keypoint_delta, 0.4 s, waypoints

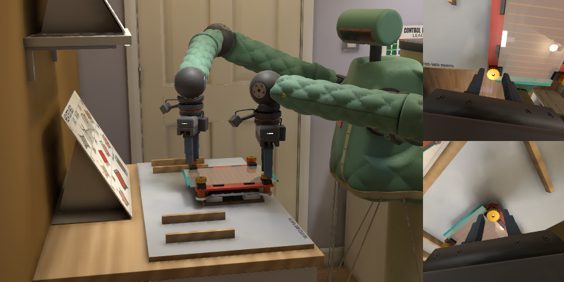R -59 404 1508, 1 100 0, 28 0 96, 40. L 136 402 1368, 0 100 0, -3 0 100, 40. Base. Camera 501, 0 23 97, 100 1 0

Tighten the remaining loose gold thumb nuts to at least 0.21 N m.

R502449544500501499501501499 L517451459500499501500499501 B500500500
